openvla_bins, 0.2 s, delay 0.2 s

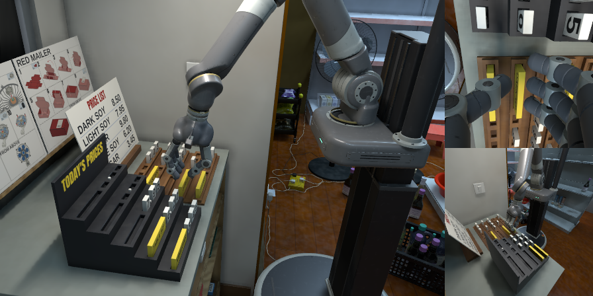R -110 64 1096, -22 85 47, -96 -26 2, 17, tips 0 -21 176, 30 19 178, 0 19 178, -30 19 178. Base. Camera 1541, 4 -89 -46

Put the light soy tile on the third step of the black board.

140 131 149 128 130 128 28 128 128 128 128 128 128 128 128 128 128 128 128 128 128 128
